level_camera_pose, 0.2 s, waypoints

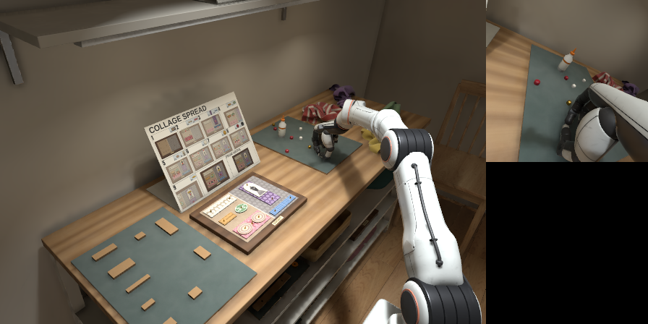R 345 781 1267, 0 100 0, -28 0 96, 0, tips 25 52 154, 26 81 157, 9 62 97, -14 57 86, -30 57 77. Base. Camera 790, 1 54 84, 100 -3 0
R586695567500600500472500596000t500500500i500500500m500500500r500500500l500500500 B500500500

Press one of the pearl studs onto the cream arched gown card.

Rt500504499i501497499m500500497r500501496l500501498
